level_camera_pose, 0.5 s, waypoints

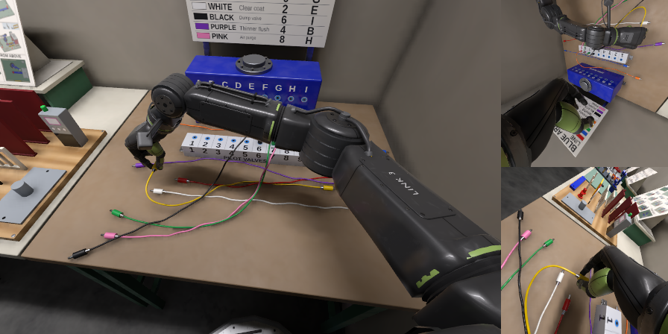R -242 426 380, 2 100 -1, -98 2 18, 1, tips 14 35 124, 16 57 125, 7 45 62, -10 43 55, -22 42 51. L -246 24 501, -12 60 79, -80 -54 28, 15, tips 15 -26 124, 15 -68 125, 7 -44 74, -10 -40 66, -21 -39 59. Base. Head -8 49. Camera 505, 0 75 66, 100 0 0
R440606345502600499402502518001t500500500i500500500m500500500r500500500l500500500 L438506375488560579420446528015t500500500i500500500m500500500r500500500l500500500 B500500500 E500500

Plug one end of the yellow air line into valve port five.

R436620350501600500400501504000t504527488i505474487 L439506375488560579421446528015m500500499l499500499
